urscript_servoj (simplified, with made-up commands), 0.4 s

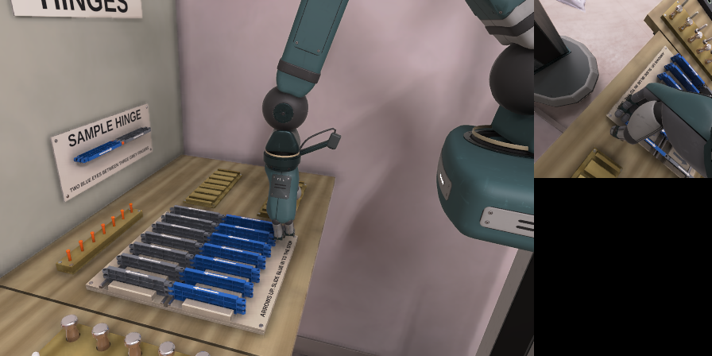R joints -16 35 128 16 -82, 398 62 47, 8 -60 -80, -10 79 -60, 17, tips 15 31 124, 24 63 125, 6 63 125. Torso joints 635. Base. Camera 215 647 414, 34 -85 -41, -92 -39 4
servoj([-0.2715, 0.6175, 2.2391, 0.2861, -1.4298])
rq_move(210)
set_thumb([0.015, 0.031, 0.124])
set_index([0.024, 0.063, 0.125])
set_middle([0.006, 0.063, 0.125])
set_torso([0.635])
set_base([0.000, 0.000, 0.0000])

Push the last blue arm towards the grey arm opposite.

servoj([-0.2741, 0.5999, 2.2559, 0.2848, -1.4273])
rq_move(226)
set_thumb([0.016, 0.037, 0.123])
set_index([0.023, 0.060, 0.125])
set_middle([0.006, 0.060, 0.124])
set_base([0.000, 0.000, -0.0001])
